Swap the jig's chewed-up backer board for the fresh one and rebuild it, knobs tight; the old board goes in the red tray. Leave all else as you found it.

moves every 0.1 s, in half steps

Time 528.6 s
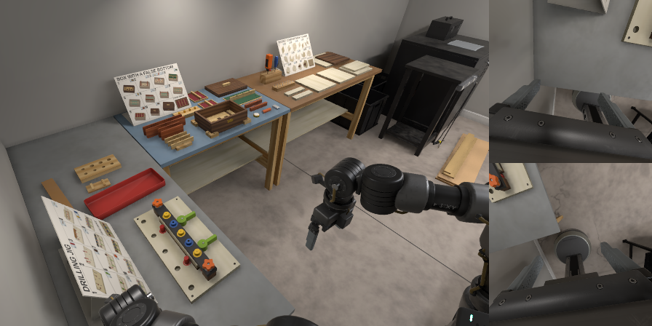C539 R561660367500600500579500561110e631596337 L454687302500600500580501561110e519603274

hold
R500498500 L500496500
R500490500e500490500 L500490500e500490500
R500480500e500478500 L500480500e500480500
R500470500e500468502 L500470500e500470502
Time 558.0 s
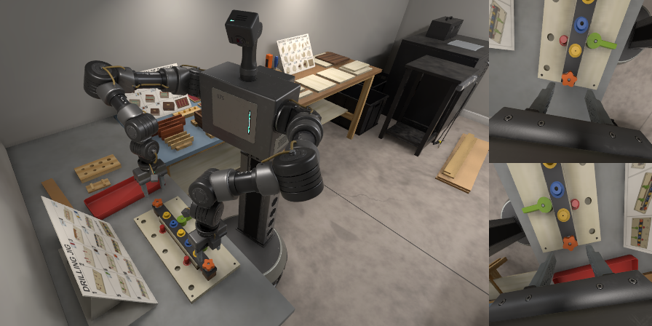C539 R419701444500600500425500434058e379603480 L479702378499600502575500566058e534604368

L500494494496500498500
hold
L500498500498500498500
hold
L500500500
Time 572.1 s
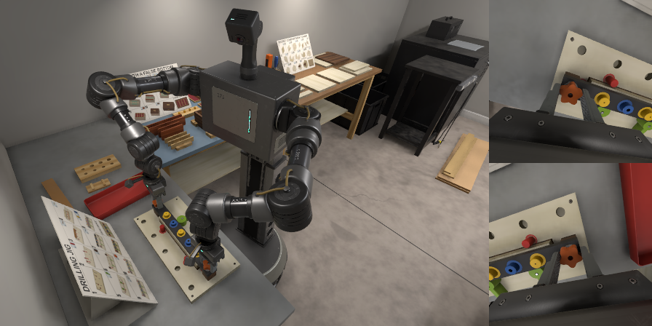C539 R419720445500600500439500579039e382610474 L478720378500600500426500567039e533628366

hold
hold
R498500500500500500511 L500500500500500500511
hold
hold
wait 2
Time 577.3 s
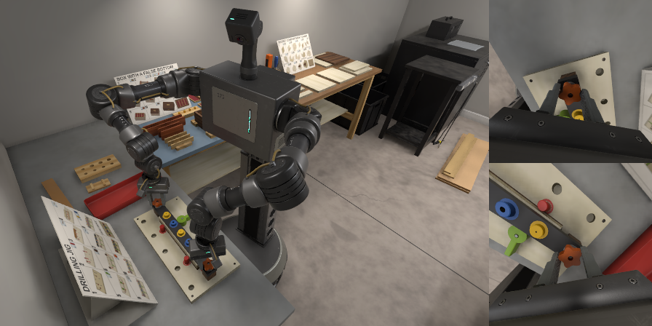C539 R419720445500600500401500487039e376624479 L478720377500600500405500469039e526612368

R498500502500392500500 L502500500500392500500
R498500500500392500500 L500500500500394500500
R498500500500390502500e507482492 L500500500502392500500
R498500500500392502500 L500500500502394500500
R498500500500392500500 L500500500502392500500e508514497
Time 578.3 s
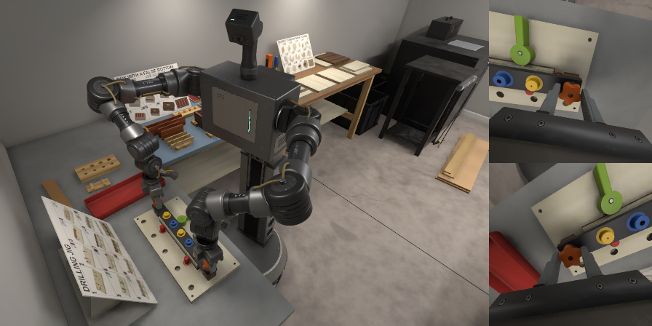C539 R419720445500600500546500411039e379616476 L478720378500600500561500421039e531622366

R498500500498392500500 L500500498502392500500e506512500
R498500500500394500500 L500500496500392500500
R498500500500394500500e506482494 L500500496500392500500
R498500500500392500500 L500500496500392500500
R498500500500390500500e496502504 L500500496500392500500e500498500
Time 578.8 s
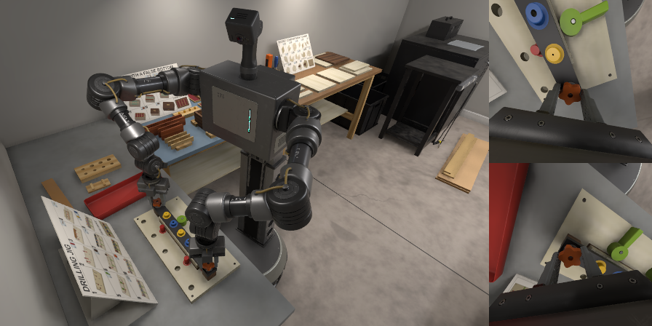C539 R419720445500600500600500502039e381612474 L478719378500600500598500520039e532627366

R500500500500394500500 L502500496500394500500
R500498500500394500500 L502500496500392500500e504500498
R500500500500392500500 L502500496500392500500e500490500
R500500500500392500500e491508507 L502500496500392500500
R500498500500394500500 L502500496500394500500
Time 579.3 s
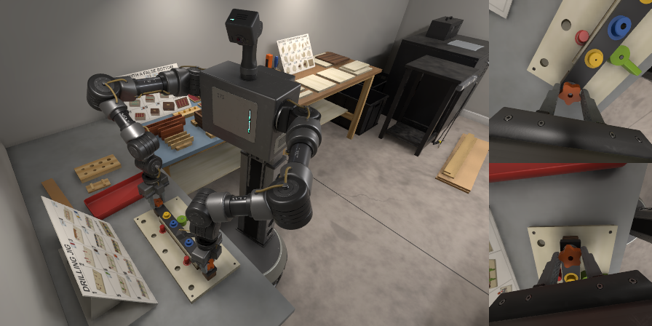C539 R419720445500600500551500586039e381612475 L478719378500600500535500594039e532626366

R500498500500392500500 L502500496500392500500e502496498
R500500500500392500500 L502500498500394500500
R500500500500392500500e496506504 L504500498500392498500e502504500
R500500500500394500500 L504500498500392498500
R500500500500400500500e500498500 L504500498500398500500e500494500
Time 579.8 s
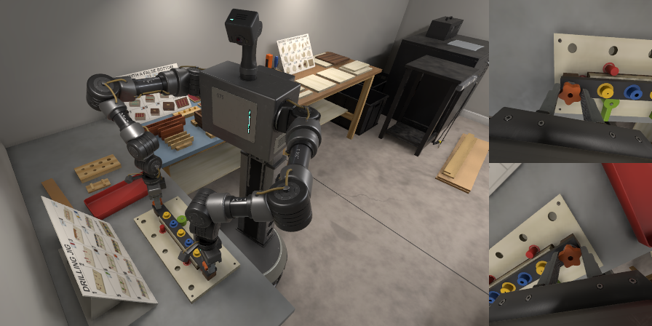C539 R419719445500600500455500590039e380612475 L478719378500600500440500580039e533627366

R500500500500438500500 L502500498500438500500
R500500500500476500500
hold
L502500500500500500500
hold
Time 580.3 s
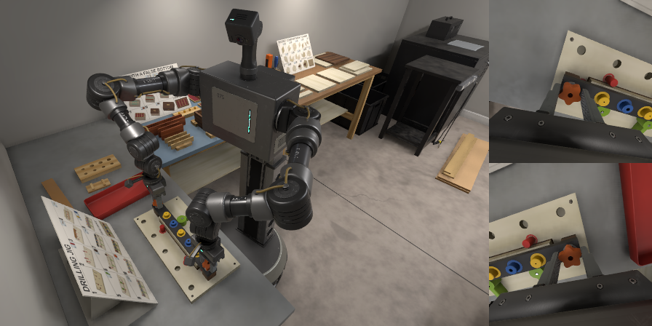C539 R419719445500600500439500579039e381612475 L478719378500600500426500567039e533626366

hold
R500500500500502500511 L502500500500500500511
hold
hold
hold
R500500502500506500500 L500498500500508500500
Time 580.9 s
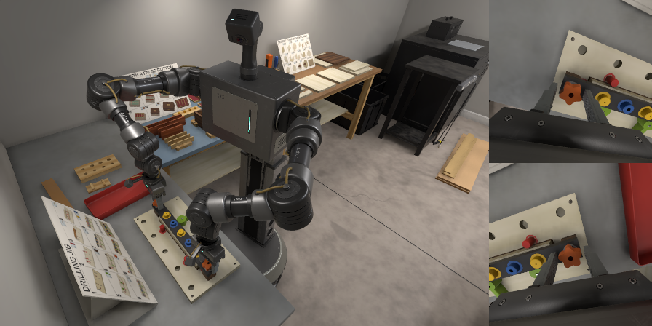C539 R419720445500600500440500580050e381612475 L478719377500600500426500567050e533626366

R500500502500544500500 L500498500500546500500
R500498500500584500500 L500500500500586500500e494482504
R500498500500604500500 L500500500500604500500
R500500500500608500500 L500500502500608500500
R500500500500608500500e498512502 L500500502500608500500
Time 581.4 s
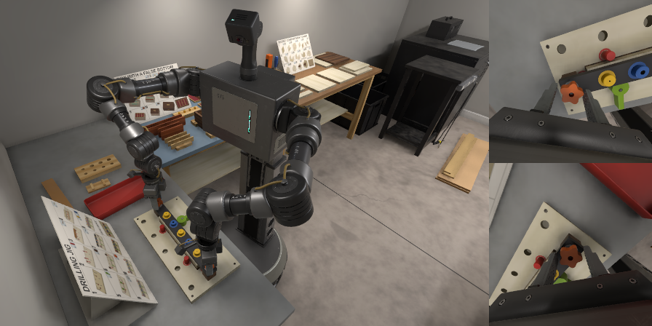C539 R419719445500600500508500600050e379615476 L478719377500600500490500599050e532623366

R500500500500608500500 L500500500498608500500
R500500500500606500500 L500498500500606500500e488478505
R500500500500606500500 L500498500500608500500
R500500500500608500500 L500500500500608500500
R500500502500608500500e498510502 L500500500498608500500e490480505
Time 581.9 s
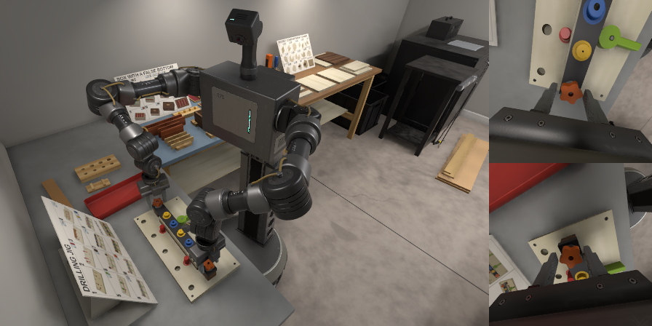C539 R419719445500600500589500546050e377619478 L478719377500600500579500561050e530618367

R500500500500606502500 L500500500498606500500
R500500500500608502500 L500500502500606500500
R502500500500608500500 L500498500500608500500
R500500500500608500500 L500500500500608500500e500494500
R500500500500608500500 L500500502500608500500
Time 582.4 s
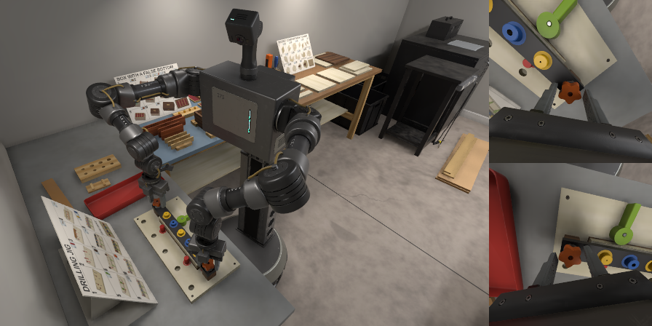C539 R419719445500600500586500449050e377622478 L478719377500600500594500466050e527614368

R500500500500608500500e498510504 L500500500500608500500e500498500
R500500500500608500500 L500498500500608500500
R500498500500606500500 L502500500500606500500
R502500502500606500500e500504502 L500500500500606500500e506506496
R500500502500606500500e504486496 L500500500500606500500e510514495
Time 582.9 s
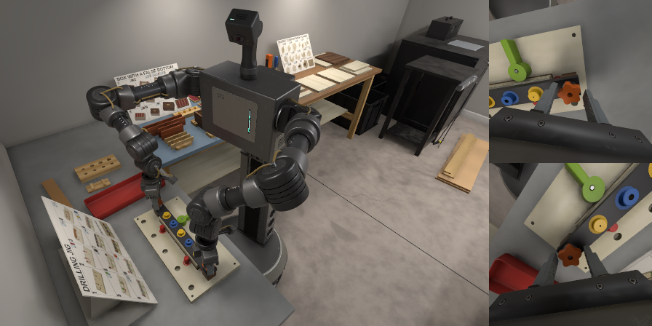C539 R419719445500600500503500400050e376625479 L478719378500600500521500402050e527613368

R500500500500608500500 L502500500500608500500
R502500500500608500500e500504500 L500500500500608500500e500498500
R500500500500606500500 L498498500500608500500
R500500500500606500500e502494500 L500500500500608500500e502504498
R500500500500608500500e502488496 L500500500500606500500
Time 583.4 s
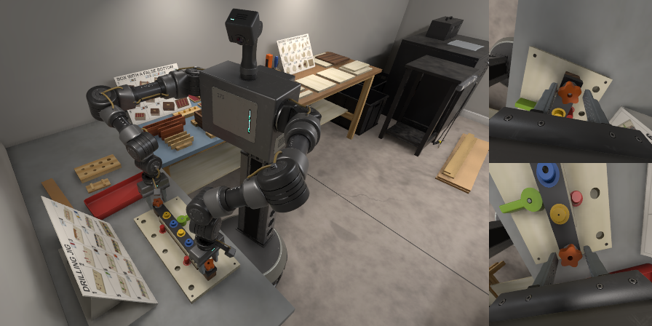C539 R419720445500600500417500444050e376624479 L478719377500600500428500430050e527614368

R500498500500608500500 L502500500500606500500
R502500500500608500500 L500500500500608500500
R500500502500602500500e498510502 L500498502500602500500
R498500502500562500500 L500498500500562500500
R500500500500520500500 L500500500500522500500
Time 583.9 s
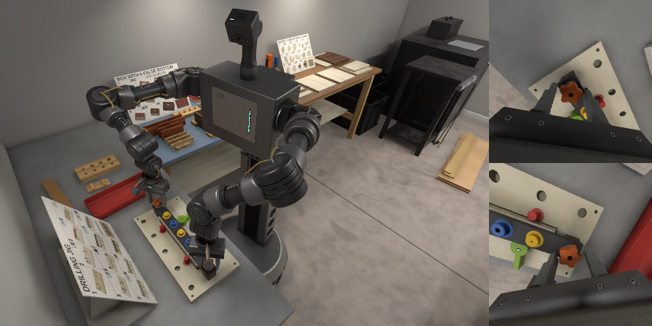C539 R418719445500600500404500528050e376625479 L478719377500600500400500510050e525610369

hold
R500498498500500500500
R500498500500500500460 L500500500500498500460
R500500502500500500460 L500498500500498500460
R500500502500500500460 L500498500500500500460
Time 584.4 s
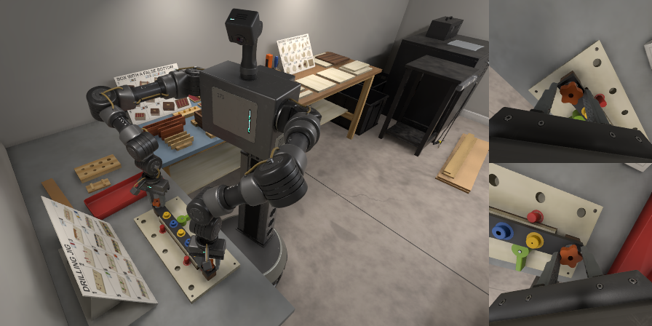C539 R419719445500600500404500529040e376626479 L478719377500600500401500511049e525610369

R500500502500500500490
R500500502500500500490 L502500500500500500460
R500500502500500500490
R500500502500492500500 L502500500500492500500
R500500502500454500500 L502500500500454500500
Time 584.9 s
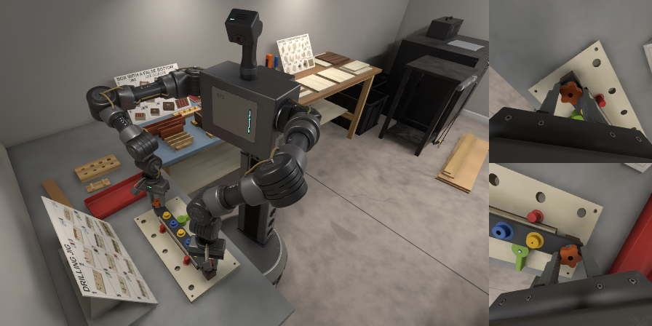C539 R419719445500600500404500527039e376626479 L478719377500600500400500509039e525610369

R500500502500414500500 L502500500500414500500
R500500502500396500500e500484498 L502500500500398500500
R500500502500392500500 L500500500500394500500
R498500502500392500500 L500500500500392500500
R498500502500392500500e504486496 L500500500500392500500
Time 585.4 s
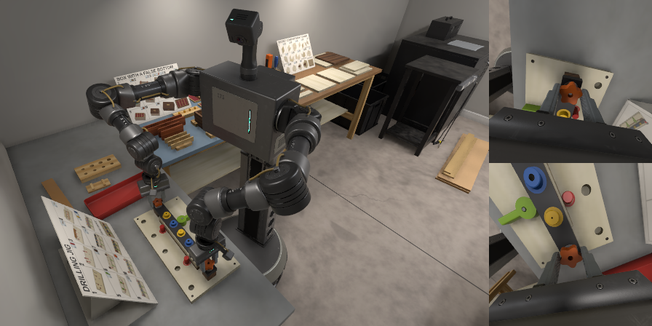C539 R419719445500600500419500441039e376623479 L478719377500600500432500427039e528616367

R498500502500392500500 L500500500500394500500
R498500502500392500500 L500500500500394500500e508514497
R498500502500390500500 L500500498500392500500
R498500502500392500500e506484494 L500500498500394500500
R498500500500392502500 L500500498500392500500
